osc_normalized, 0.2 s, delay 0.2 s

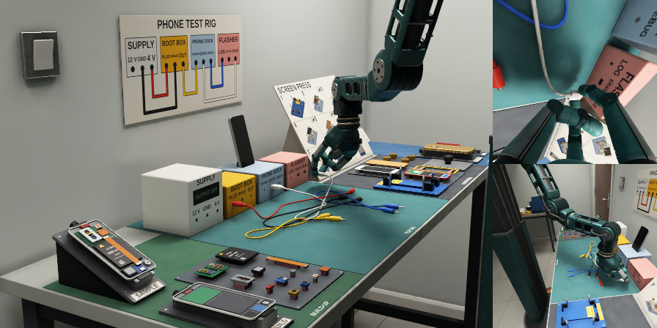R 470 -253 45, 56 -7 -82, 81 -13 57, 25, tips 0 29 105, 14 8 157, -15 8 157. Base. Camera -381 1265 454, 57 -79 -22, -81 -59 -1

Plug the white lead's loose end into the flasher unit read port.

[0.050, 0.006, -0.019, 0.009, 0.004, 0.018, 0.87, 0.000, 0.000, 0.000, 0.000, 0.000, 0.000, 0.000, 0.000, 0.000, 0.000, 0.000, 0.000]
